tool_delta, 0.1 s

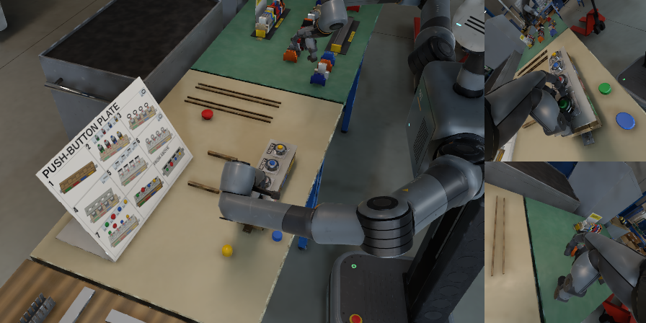R 215 838 1363, -1 100 1, -44 -1 90, 29, tips 17 15 108, 27 77 109, 6 44 75, -13 40 66. L 31 927 785, 0 100 1, -24 1 -97, 19, tips 16 -22 107, 26 -70 108, 6 -44 70, -13 -41 63. Base. Camera 991, 0 71 71, 100 0 0

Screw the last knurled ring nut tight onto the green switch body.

R500501500500500500499t499500500i499500500m500500500r500500500 L500498499500500558485t503483495i499516493m500500497r500500497 B500500500
